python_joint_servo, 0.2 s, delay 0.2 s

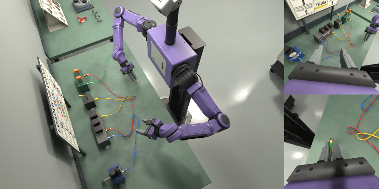R joints 92 74 58 137 99 50 -84, 272 -107 937, -24 66 -71, 94 35 0, 13. L joints 146 114 59 119 91 93 -69, 419 362 1170, 45 -67 -59, -83 -56 0, 57. Torso joints 810. Base. Camera 545 753 2155, -18 -49 -85, -90 43 -5
right.servo_j([1.605, 1.290, 1.014, 2.383, 1.736, 0.879, -1.459])
right.gripper.move(0.013)
left.servo_j([2.546, 1.995, 1.023, 2.083, 1.593, 1.627, -1.208])
left.gripper.move(0.057)
torso.move(0.810)
base.move(0.000, 0.000, 0.000)

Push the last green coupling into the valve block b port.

right.servo_j([1.604, 0.920, 1.167, 2.138, 1.894, 0.842, -1.337])
right.gripper.move(0.000)
left.servo_j([2.546, 1.998, 1.026, 2.087, 1.591, 1.629, -1.207])
